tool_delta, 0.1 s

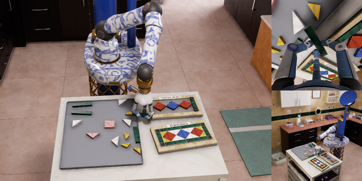R 50 1127 1273, -1 100 0, 94 1 33, 24, tips 0 -19 146, 20 12 147, -17 8 146. Base. Camera 2001, 1 61 79, 100 -1 0

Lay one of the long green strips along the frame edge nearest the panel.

R506562500499500483485t500503499i492495497m505501499 B500500500
